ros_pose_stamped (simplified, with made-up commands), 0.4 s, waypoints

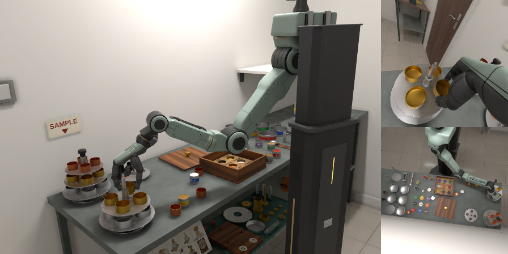R 123 718 121, -16 6 -99, 38 92 0, 27, tips 19 23 148, 19 86 150, 8 54 76, -14 51 67. Camera -949 967 657, 86 -42 -28, -44 -89 -4
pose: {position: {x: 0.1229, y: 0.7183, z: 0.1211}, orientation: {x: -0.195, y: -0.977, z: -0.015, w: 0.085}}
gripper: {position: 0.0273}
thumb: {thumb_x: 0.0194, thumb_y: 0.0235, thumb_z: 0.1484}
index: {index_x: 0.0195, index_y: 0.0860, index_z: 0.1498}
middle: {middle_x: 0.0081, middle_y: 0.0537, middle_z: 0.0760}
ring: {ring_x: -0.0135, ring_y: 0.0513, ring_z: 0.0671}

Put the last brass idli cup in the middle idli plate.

pose: {position: {x: 0.1228, y: 0.7183, z: 0.1191}, orientation: {x: -0.198, y: -0.976, z: -0.016, w: 0.086}}
gripper: {position: 0.0121}
thumb: {thumb_x: 0.0202, thumb_y: 0.0338, thumb_z: 0.1467}
index: {index_x: 0.0206, index_y: 0.0766, index_z: 0.1484}
middle: {middle_x: 0.0081, middle_y: 0.0537, middle_z: 0.0759}
ring: {ring_x: -0.0135, ring_y: 0.0509, ring_z: 0.0673}
